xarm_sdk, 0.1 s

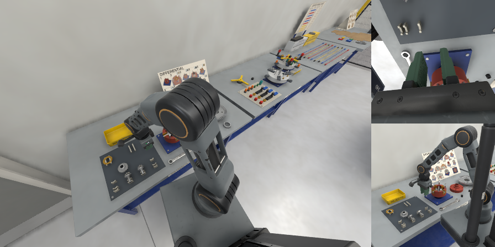R 392 196 985, 1 0 -100, 97 26 1, 25. Base. Camera 10 137 1564, 58 -25 -77, -39 -92 0
arm.set_servo_cartesian([391.6, 195.8, 985.2, 179.6, 0.2, 105.1])
arm.set_gripper_position(225)
base.move(0.0, 0.0, 0.0)

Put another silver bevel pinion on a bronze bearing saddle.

arm.set_servo_cartesian([374.0, 237.9, 971.0, 179.6, 0.2, 129.1])
